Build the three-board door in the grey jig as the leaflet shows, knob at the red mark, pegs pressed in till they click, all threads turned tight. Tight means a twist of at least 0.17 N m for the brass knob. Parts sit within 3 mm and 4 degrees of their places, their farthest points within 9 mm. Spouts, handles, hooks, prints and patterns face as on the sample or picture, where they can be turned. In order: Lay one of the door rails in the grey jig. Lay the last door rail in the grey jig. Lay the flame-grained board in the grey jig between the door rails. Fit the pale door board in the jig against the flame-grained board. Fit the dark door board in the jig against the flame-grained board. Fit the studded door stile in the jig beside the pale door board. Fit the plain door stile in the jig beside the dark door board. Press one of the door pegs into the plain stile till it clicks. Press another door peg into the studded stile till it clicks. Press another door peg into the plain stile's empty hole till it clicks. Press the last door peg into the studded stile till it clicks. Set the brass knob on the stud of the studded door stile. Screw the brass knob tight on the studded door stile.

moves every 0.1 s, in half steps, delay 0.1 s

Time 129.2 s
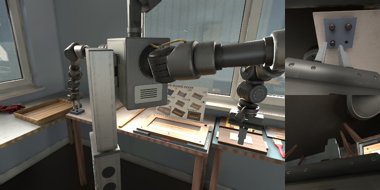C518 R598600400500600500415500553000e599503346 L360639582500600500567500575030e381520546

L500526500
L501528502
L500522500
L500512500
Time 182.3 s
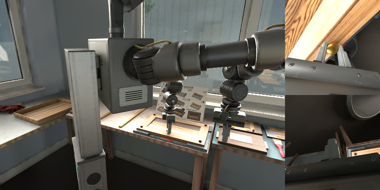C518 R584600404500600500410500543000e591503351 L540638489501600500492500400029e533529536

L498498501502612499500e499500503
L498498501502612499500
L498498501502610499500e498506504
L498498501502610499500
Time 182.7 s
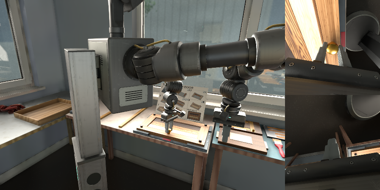C518 R584600404500600500410500543000e591503351 L540638489501600499421500439029e533529536

L498498501501612497500e500498500
L500498500501612497500e500500500
L500498500502610496500e501500497
L500498500502612496500e499502503
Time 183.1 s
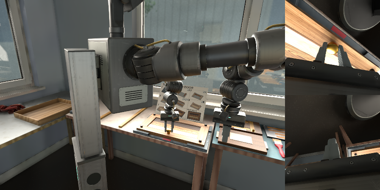C518 R584600404500600500410500543000e591503351 L540638489500600499401500516029e533529536

L500498500501604497500
L500498500501566497500
L500498500499526498500
hold
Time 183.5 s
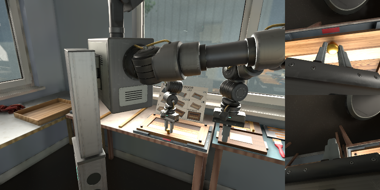C518 R584600404500600500410500543000e591503351 L539638489501600500434500575029e533529535

hold
L500498500499498498500
hold
L500498500499500498510
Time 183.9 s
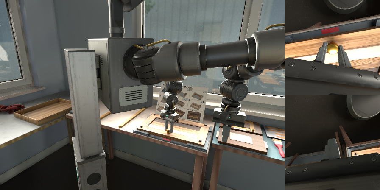C518 R584600404500600500410500543000e591503351 L540638489501600500436500577029e533528535

L500498500499500498508
hold
hold
L500500500500476500500
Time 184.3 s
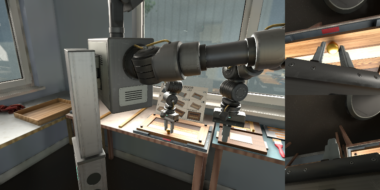C518 R584600404500600500410500543000e591503351 L540638489501600500436501577037e533528535

L500500500498432501500
L498500501497400499500
L499500503499388498500
L500500500500388500500
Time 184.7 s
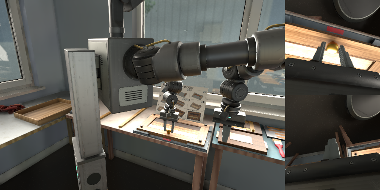C518 R584600404500600500410500543000e591503351 L539638489501600499406501533037e532531538

L500500500498388501500
L500500500498388501500
L500500500498388501500e492520509
L500500500500388500500
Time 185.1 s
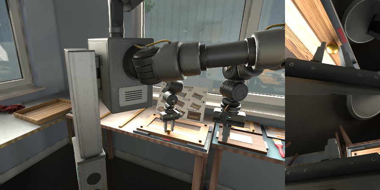C518 R584600404500600500410500543000e591503351 L540638489501600499412501453037e530537541

L498500501500388500500
L498500501500388500500
L500500500497390499500
L499500498497388499500e497508502
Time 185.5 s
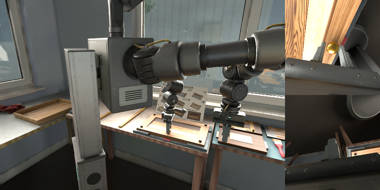C518 R584600404500600500410500543000e591503351 L540637489501600500475500403037e528542542

L498500501498388501500e502496496
L500500500500388500500
L500500500500390500500e502498496
L499500498498390501500e503492498
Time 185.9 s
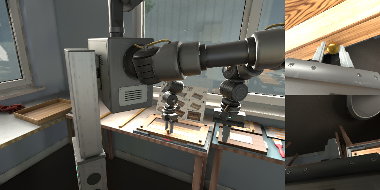C518 R584600404500600500410500543000e591503351 L539638489501600500555499417037e527544543

L500498500498390501500
L498500501498390501500e500498500
L500500500498388501500
L502500499500388500500e502500499
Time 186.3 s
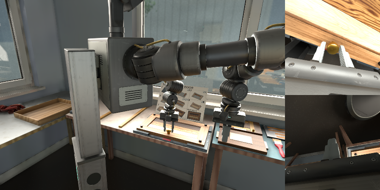C518 R584600405500600500410500543000e591503351 L540638489501600500599499483037e527543543

L500500500500388500500e503494498
L500498500498388501500
L499500498497388499500e500498500
L498502501498390501500e502496499
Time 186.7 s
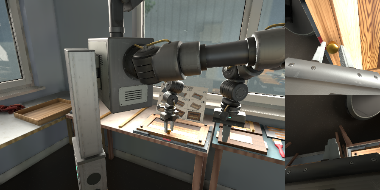C518 R584600404500600500410500543000e591503351 L540638489501600499578500562037e527543543

L500500500498390501500
L498500501500412500500
L500500500500456500500
hold
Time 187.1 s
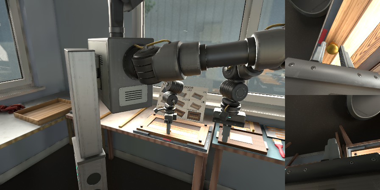C518 R584600404500600500410500543000e591503351 L539638489501600500521500598037e527545543

hold
hold
L500500500500502500492
hold
hold
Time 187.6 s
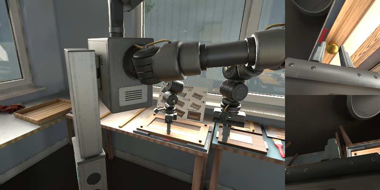C518 R584600404500600500410500543000e591503351 L540638489501600500520500598037e526545543

L500498500500500500492
hold
hold
L500498500500524500492
L500498500500568500500e509478495
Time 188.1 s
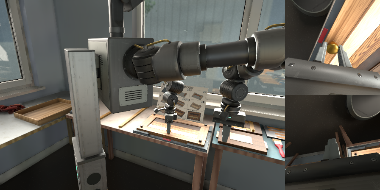C518 R584600404500600500410500543000e591503351 L540638489501600500520500598030e526545543

L500498500502600499500
L500498500502610499500
L500498500502612499500
L500498500502610499500e512472489
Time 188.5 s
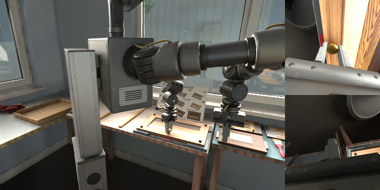C518 R584600404500600500410500543000e591503351 L540638489501600499575500566030e528541542

L500498500501612497500
L500498500501612497500
L500498500502610496500
L500498500502612496500e512472484
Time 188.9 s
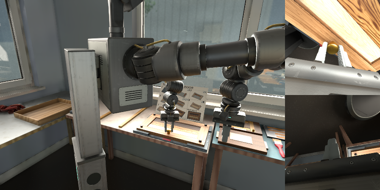C518 R584600404500600500410500543000e591503351 L540638489500600499600500501029e530536540

L500498500501612497500
L500498500501612497500
L500498500501612497500e509470488
L500498500501612497500e504484495
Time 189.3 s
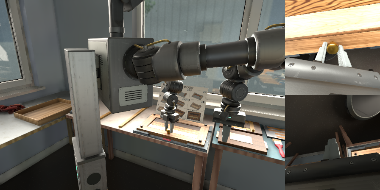C518 R584600404500600500410500543000e591503351 L540638489500600500560500420030e532531537

L500498500499610498500
L500498500499610498500e496504509
L500498500500612500500e497506506
L500498500500612500500e498504504
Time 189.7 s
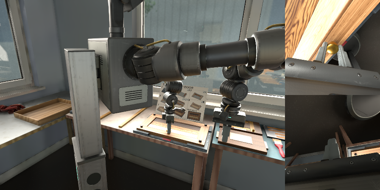C518 R584600404500600500410500543000e591503351 L540638489501600500482500402030e533529536

L500498500502610499500e499500503
L498498501502612499500
L498498501502612499500e499500503
L500498500502612499500
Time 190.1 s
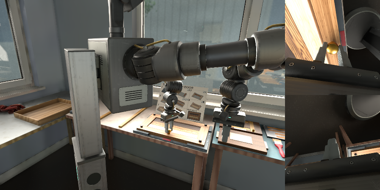C518 R584600404500600500410500543000e591503351 L540638489501600499415500447029e533529536

L500498500501610497500e500498500
L500498500501612497500e500498500
L500498500501612497500
L500498500501612497500
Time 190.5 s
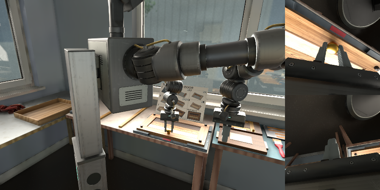C518 R584600404500600500410500543000e591503351 L540638489500600499401500516029e533529536

L500496500501588497500
L500496500501542497500
hold
hold
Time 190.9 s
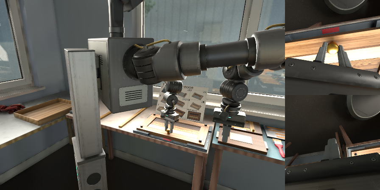C518 R584600404500600500410500543000e591503351 L540638489500600500435500576030e534526534

hold
hold
L500496500499500498500
L500494500
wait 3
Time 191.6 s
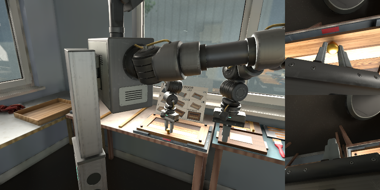C518 R584600404500600500410500543000e591503351 L540638489500600500436500577029e534526534

L499496498499500498510
L499496498499500498508
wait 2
L498500501500480500500
L499500503500436500500
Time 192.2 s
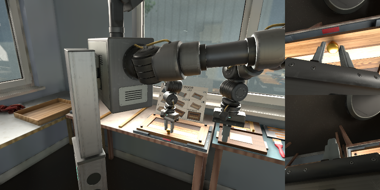C518 R584600404500600500410500543000e591503351 L540637489501600500436501577037e534525534

L501500502500402500500
L498500501499390498500
L497500499497390499500
L498500501498390501500
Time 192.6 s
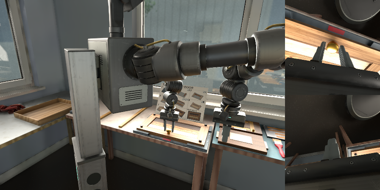C518 R584600404500600500410500543000e591503351 L540637489501600500403501525037e533530537

L500500500498388501500e493520508
L500500500500390500500
L500500500500390500500
L500500500498388501500
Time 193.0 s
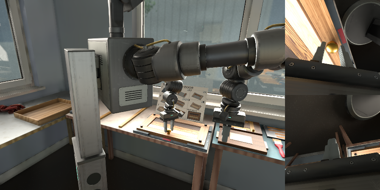C518 R584600404500600500410500543000e591503351 L539637489501600500416501446037e531534540

L500500500497388499500
L501500502500388500500
L498500501500388500500
L499500498500390500500e493520504
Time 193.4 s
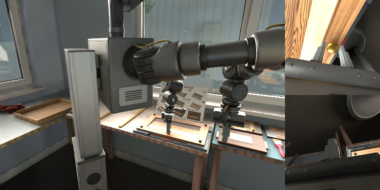C518 R584600405500600500410500543000e591503351 L540637489501600500483500401037e528540542

L499500498498390501500e497508502
L500500500498390501500e502494499
L500500500498388501500
L500500500500388500500e502498499
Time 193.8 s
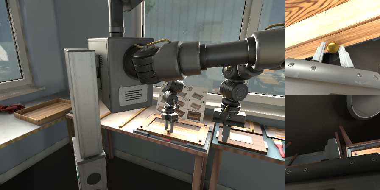C518 R584600404500600500410500543000e591503351 L540637489501600500560499420037e528542543

L498500501500388500500e503494498
L500500500499390498500
L500500500497388499500e498502501
L500500500498388501500e502494499
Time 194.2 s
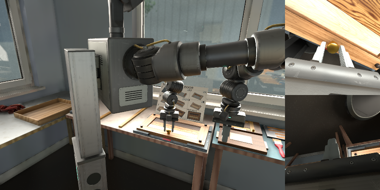C518 R584600404500600500410500543000e591503351 L540637489502600500599498490037e527543543

L500498500498390501500
L498500501498390501500e500500500
L498500501498390501500e502496499
L500500500498388501500
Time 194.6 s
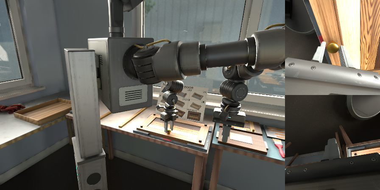C518 R584600404500600500410500543000e591503351 L540637489501600500575499566037e527543543

L499500498498408501500
L498500501500452500500
hold
L500500500
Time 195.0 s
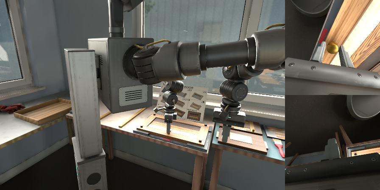C518 R584600404500600500410500543000e591503351 L539637489501600499524500597037e526545544

L500500500500500500500
L500500500500500500492
hold
hold
hold
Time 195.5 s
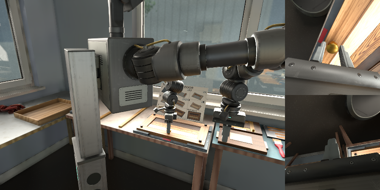C518 R584600404500600500410500543000e591503351 L540637489501600500522500598031e526545544

L500500500500500500492
hold
L500500500500520500492
L500500500500564500500e507482496
